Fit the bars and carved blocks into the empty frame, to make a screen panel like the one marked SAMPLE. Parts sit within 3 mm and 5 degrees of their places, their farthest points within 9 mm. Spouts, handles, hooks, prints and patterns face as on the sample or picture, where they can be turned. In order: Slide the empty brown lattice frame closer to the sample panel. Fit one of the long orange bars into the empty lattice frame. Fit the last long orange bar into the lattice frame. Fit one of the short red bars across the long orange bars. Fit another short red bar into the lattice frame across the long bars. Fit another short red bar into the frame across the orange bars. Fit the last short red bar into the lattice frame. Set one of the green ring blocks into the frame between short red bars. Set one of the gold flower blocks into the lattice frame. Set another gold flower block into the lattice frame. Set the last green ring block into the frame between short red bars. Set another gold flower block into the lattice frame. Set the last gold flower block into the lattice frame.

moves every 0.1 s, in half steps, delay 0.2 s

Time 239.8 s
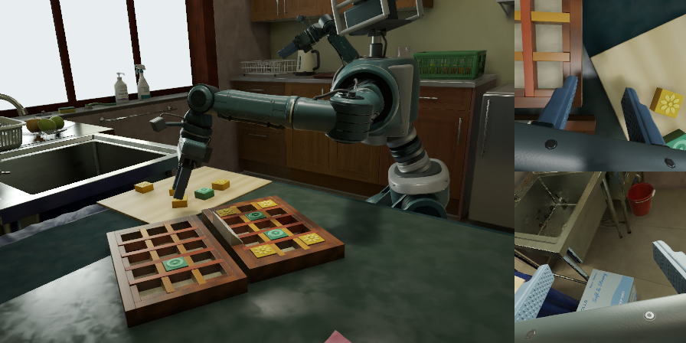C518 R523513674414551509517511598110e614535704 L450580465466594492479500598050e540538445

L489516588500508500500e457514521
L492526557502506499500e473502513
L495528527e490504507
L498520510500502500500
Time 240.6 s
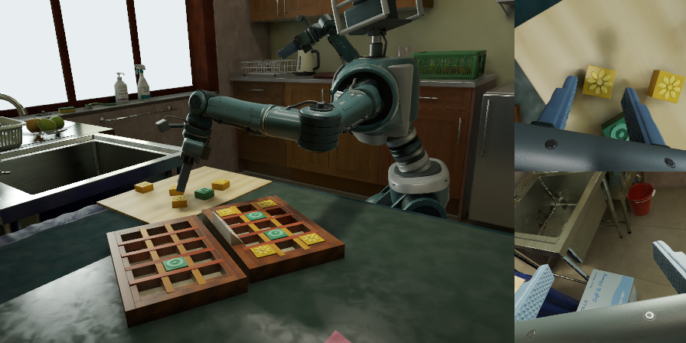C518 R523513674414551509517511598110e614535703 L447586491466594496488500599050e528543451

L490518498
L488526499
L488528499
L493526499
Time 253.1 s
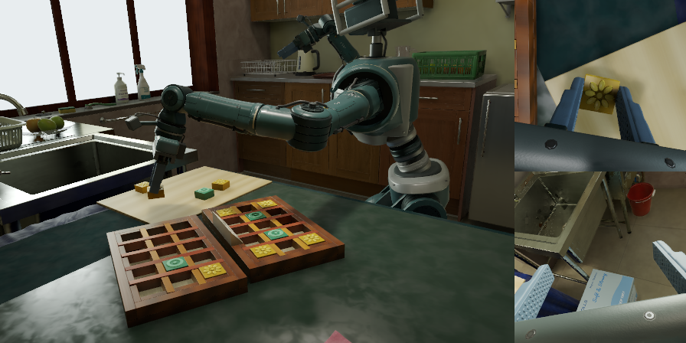C518 R523513674414551509517511598110e614535703 L434581471466594491474499597036e523543454

L492502391498484501500
L491506398500486500500
L491510409500488500500
L493520439498492501500
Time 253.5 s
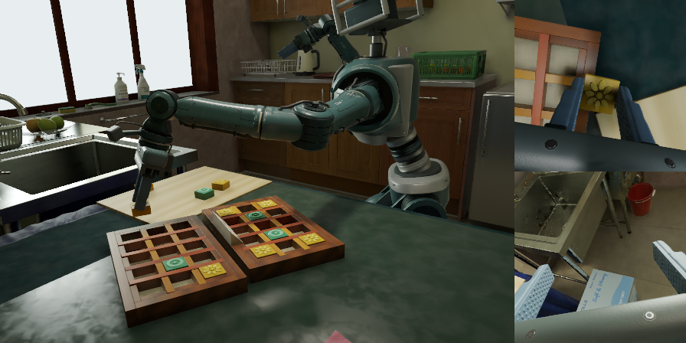C518 R523513674414551509517511598110e614535703 L431582444468594488462499593036e523543454

L496526469
L498518487
L499506498
hold
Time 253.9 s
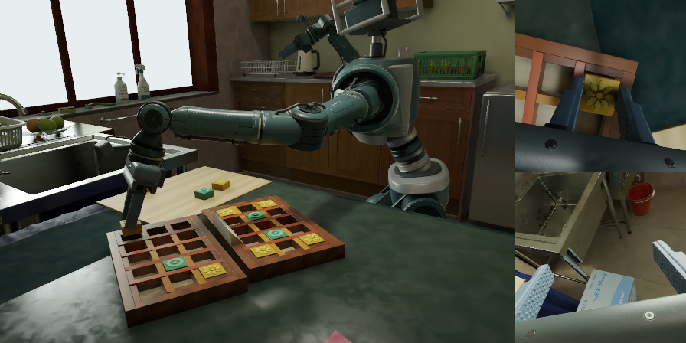C518 R523513674414551509517511598110e614535703 L430586435468594486459500591036e522544455

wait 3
L500500500
L499502498
L499506498499500498500
L500508500
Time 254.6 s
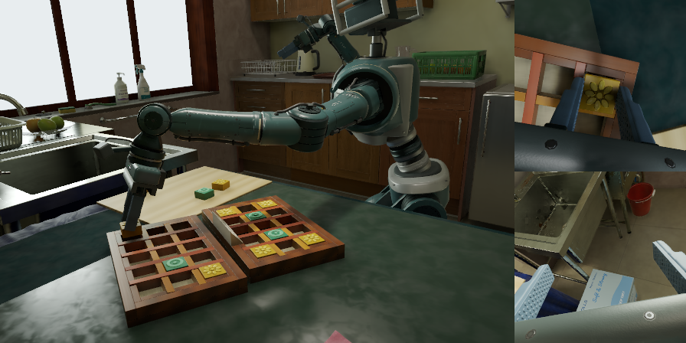C518 R523513674414551509517511598110e614535703 L430586435468594486459500591036e522544455

L500508500
L500508500
L500510500
L500510500
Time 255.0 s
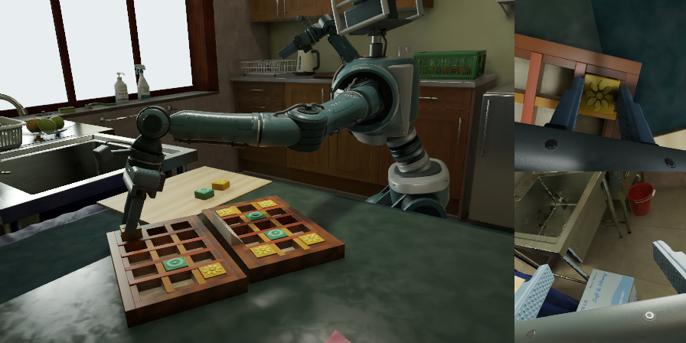C518 R523513674414551509517511598110e614535703 L430588435468594485459500591036e521544456

L500510500
L500508500
L500508500
L500508500e501492497
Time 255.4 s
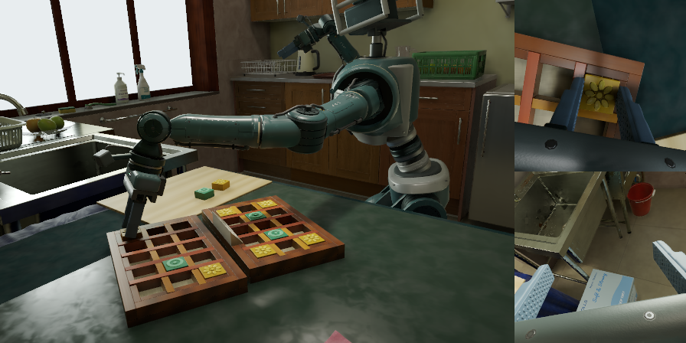C518 R523513674414551509517511598110e614535703 L430590435468594485459501591036e521545456

L500508500e504494498
hold
hold
hold
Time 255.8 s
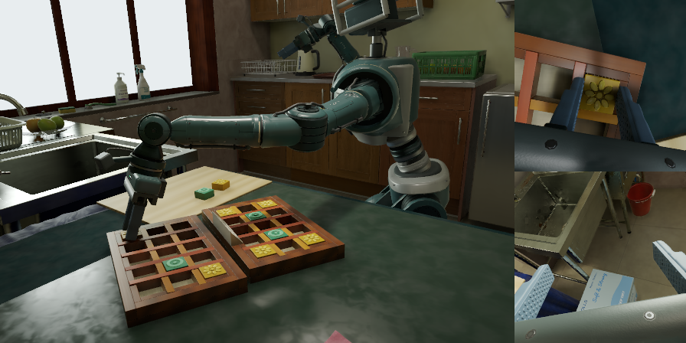C518 R523513674414551509517511598110e614535703 L430591435468594485459501591036e522544455

L500504500500500500510
L500502500500500500507
hold
hold
hold
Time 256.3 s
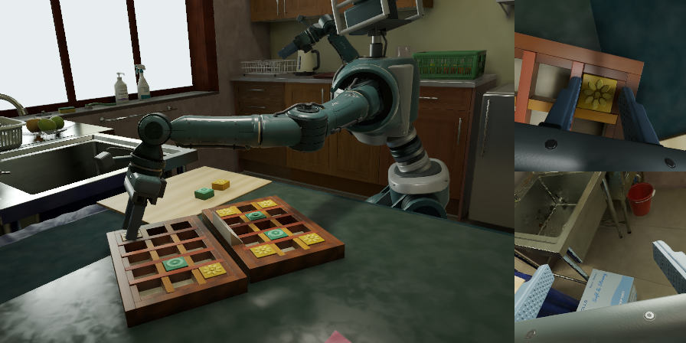C518 R523513674414551509517511598110e614535703 L430591435468594485459501591045e522544455

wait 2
L501486497
L504468503
L512460530502494499500
L523466556502490499507
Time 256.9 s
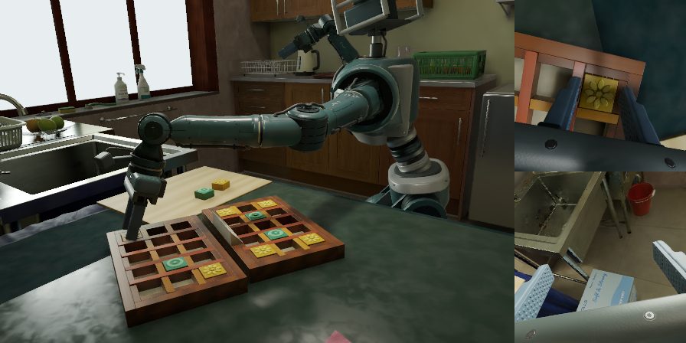C518 R523513674414551509517511598110e614535703 L430590434468594485459501591043e522544455

L530480576500486500500
L536494589500482500500
L540500596502482499500
L541502598502482499500
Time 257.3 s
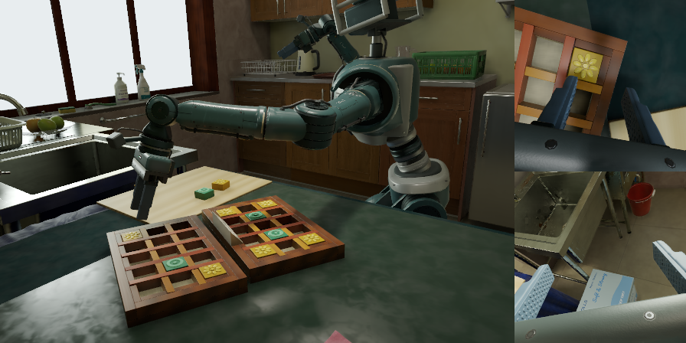C518 R523513674414551509517511598110e614535704 L435583445469594483453500588050e526542452

L540502596502482499500
L540502596504482498500
L541500598503482496500
L541500598501482497500
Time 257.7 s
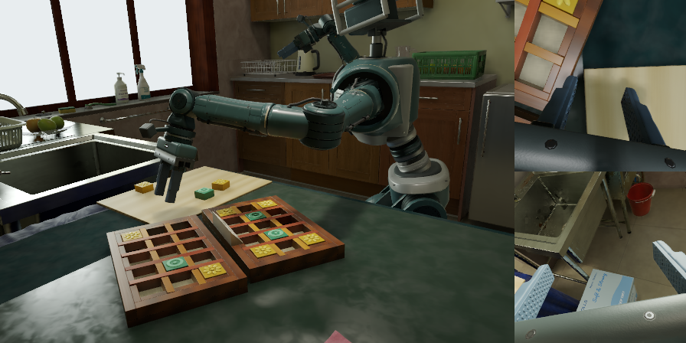C518 R523513674414551509517511598110e614535704 L444583465472594480441500581050e529542450

L538500597502482499500
L539502594502482499500
L537504591502484499500e462506527
L532508580502486499500e466504525
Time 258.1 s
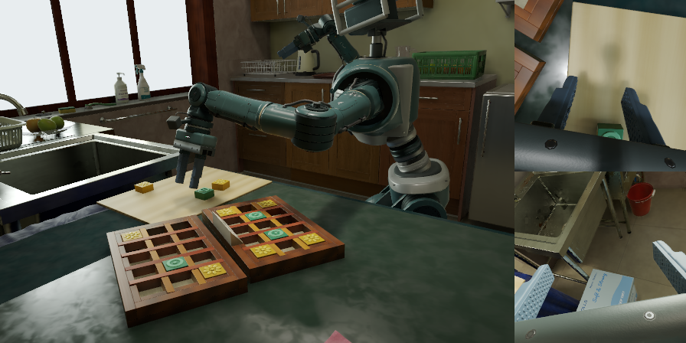C518 R523513674414551509517511598110e614535704 L453583486475594477431500572050e525543453

L523512556502490499500
L514518533501494497500
L507514514501496497500
hold
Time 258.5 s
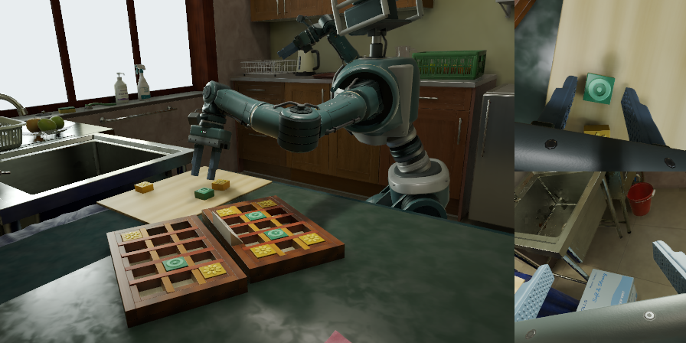C518 R523513674414551509517511598110e614535704 L460584503478594475424499565050e518545458

hold
hold
L495508494
L492518488
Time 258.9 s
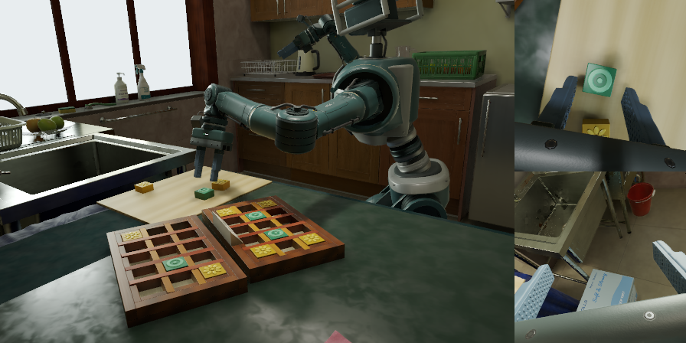C518 R523513674414551509517511598110e614535704 L461586505480595475423500563050e517546459

L492528488
L494530492
L496526495
L499520498
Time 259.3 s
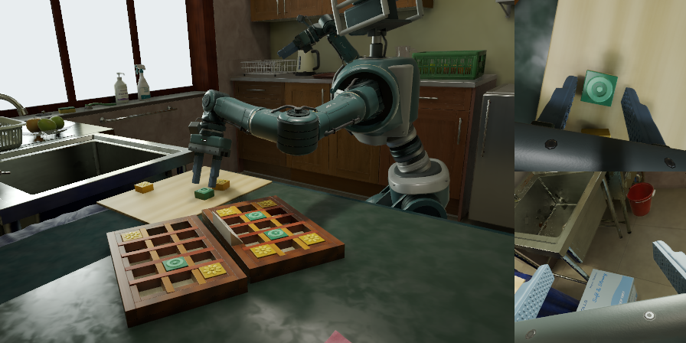C518 R523513674414551509517511598110e614535704 L460591502480595475423500563050e518547458

L500512500
hold
hold
L500500500500500500460
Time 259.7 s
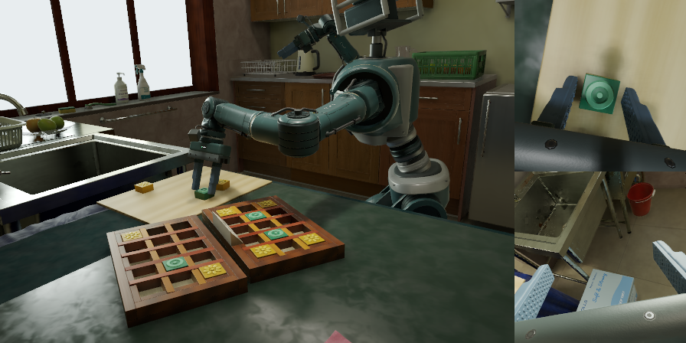C518 R523513674414551509517511598110e614535704 L459594502480595475423500563050e519547458

L500500500500500500460
L500500500500500500460
L500500500500500500463
hold
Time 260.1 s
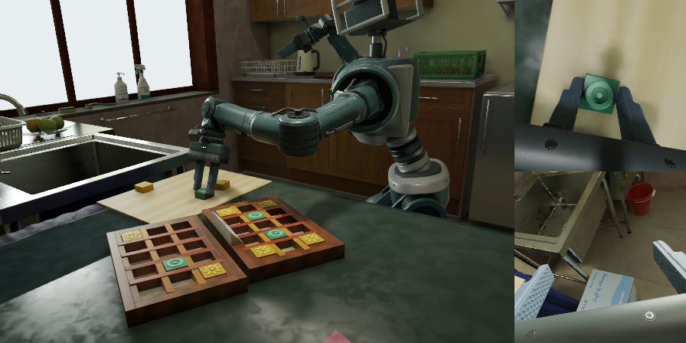C518 R523513674414551509517511598110e614535704 L459594502480595475423500563037e519547458

hold
L500482500
L501460497
L498442486500504500500
L493436463500508500500
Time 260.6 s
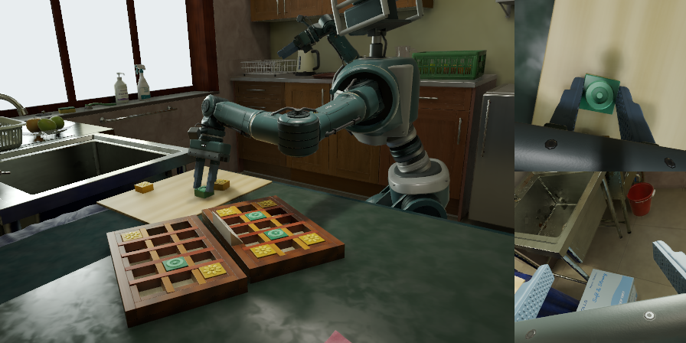C518 R523513674414551509517511598110e614535704 L459592502480595475423500563036e518547458

L489456432500512500500
L486484407500516500500
L484498394500518500500
L484500392500518500500
